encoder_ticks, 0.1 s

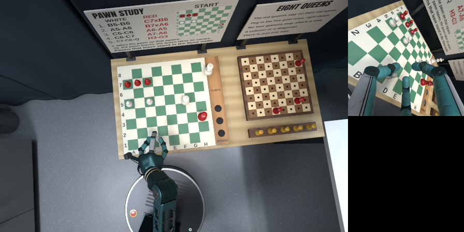R joints -13 -15 130 33 -83 51, 423 135 93, 79 15 -59, 45 -80 40, 32, tips 0 -24 152, 21 12 152, -21 12 153. Torso joints 701. Base. Camera 419 56 1015, 12 3 -99, 26 -96 0
1900,1875,3524,2423,1100,2632,32,0,-24,152,21,12,152,-21,12,153,701,0,0,2048

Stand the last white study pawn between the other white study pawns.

1932,1846,3516,2437,1113,2585,32,0,-24,152,21,12,152,-22,12,153,701,0,0,2048
